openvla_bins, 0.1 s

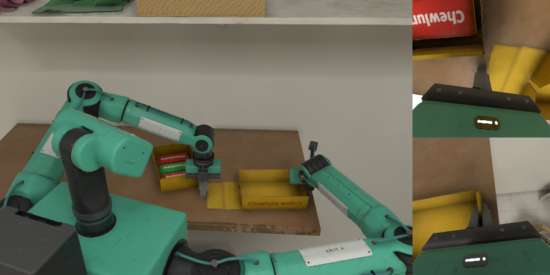R 319 151 1356, 1 28 96, 100 -1 -1, 7. L -11 184 1338, -1 86 51, 100 1 0, 0. Base. Camera 853, -2 -86 -51

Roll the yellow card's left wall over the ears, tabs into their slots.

128 128 128 128 128 128 18 130 128 128 128 128 128 0 128 128 128
